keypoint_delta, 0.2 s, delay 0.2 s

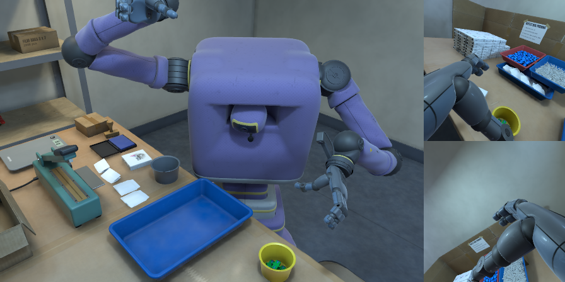R -129 128 746, 43 12 -90, -89 -12 -44, 83, tips 17 -11 104, 26 92 107, 7 92 107. L 226 527 615, -78 57 -25, -27 5 96, 83, tips 17 31 90, 26 -113 92, 7 -113 92. Camera 704, 0 50 87, 100 0 0

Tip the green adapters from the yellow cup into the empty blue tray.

R500500500500500500500500500 L485560484519521519513532517t500500500i500500500m500500500
